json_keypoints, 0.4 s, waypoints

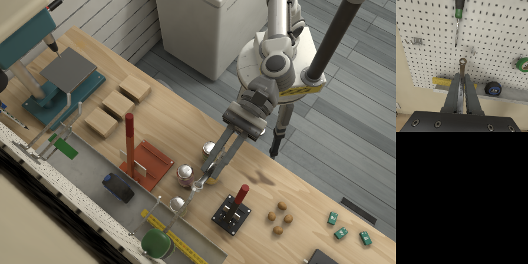R 381 592 718, 67 71 -20, 73 -68 5, 12. Camera 424 791 1357, -4 -40 -91, -99 13 -1
{"arm": {"points": [300.4, 506.8, 742.6, 369.3, 603.1, 717.3, 392.8, 581.2, 718.8]}}

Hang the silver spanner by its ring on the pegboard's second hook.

{"arm": {"points": [320.3, 529.9, 765.0, 401.9, 617.5, 752.6, 415.3, 602.7, 752.5]}}
